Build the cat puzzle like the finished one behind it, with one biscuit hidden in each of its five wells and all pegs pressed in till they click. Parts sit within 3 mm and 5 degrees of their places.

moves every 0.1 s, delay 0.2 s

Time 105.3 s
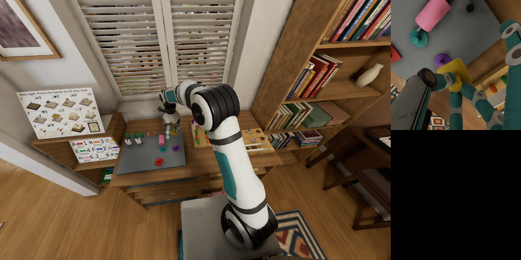C548 R468657396500600500600500505012t500486646i589471645m508512647r492512646l411471645e514552318 E492548

R557500497500497499500
R557500497
R558501498499498500500
R557500498500498500500
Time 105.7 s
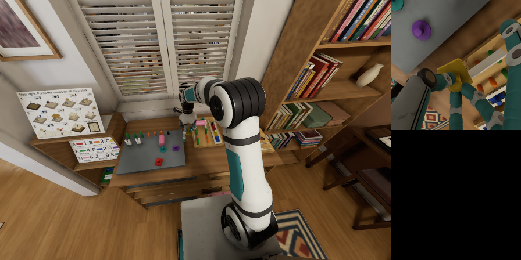C548 R493656396500600500600500508012t500486646i589471645m508512647r492512646l411471645e525546314 E492548

R557500497500497499500
R557500497
R557500498500498500500
R558500497500498500500
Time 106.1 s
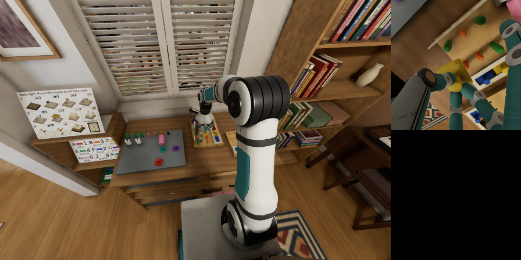C548 R517656395500600499599500512012t500486646i589471645m508512647r492512646l411471645e534542311 E492548

R558500497500497499500
R557501497
R557501498500498500500
R557500498500498500500
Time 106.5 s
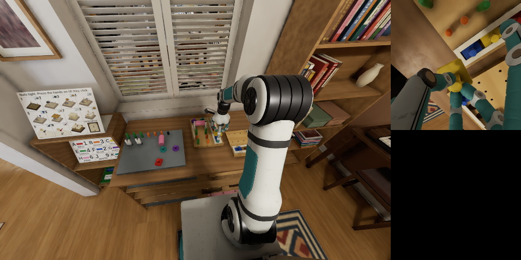C548 R542656395500600499599500515012t500486646i589471645m508512647r492512646l411471645e543540309 E492548

R557500497500497499500
R557501497
R557501497500498499500
R557500498500498500500
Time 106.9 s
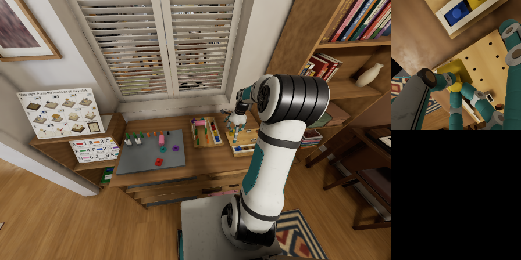C548 R563656394499600499598501518012t500486646i589471645m508512647r492512646l411471645e550541309 E492548

R557500497500497500500
R557500497
R556501497500498499500
R556503497500498499500
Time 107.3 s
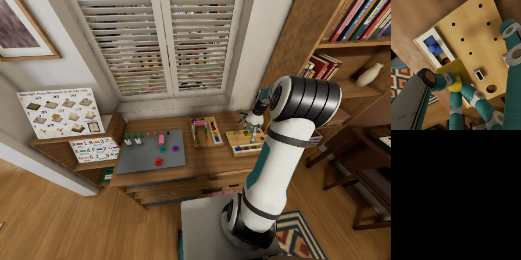C548 R591656394499600499597501522012t500486646i589471645m508512647r492512646l411471645e559543311 E492548

R556505497500497499500
R555509498
R554513497500498499500
R552519497500498500500
